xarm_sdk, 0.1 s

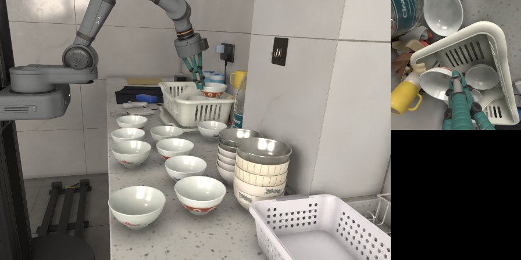R 658 4 181, 36 11 -93, -88 -29 -38, 6. Camera 301 -1156 394, 27 91 -31, 96 -27 5
arm.set_servo_cartesian([657.8, 4.4, 180.7, -157.8, -0.3, -71.8])
arm.set_gripper_position(41)

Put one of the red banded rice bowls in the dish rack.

arm.set_servo_cartesian([657.5, 5.2, 133.4, -157.6, -0.3, -71.8])
arm.set_gripper_position(0)
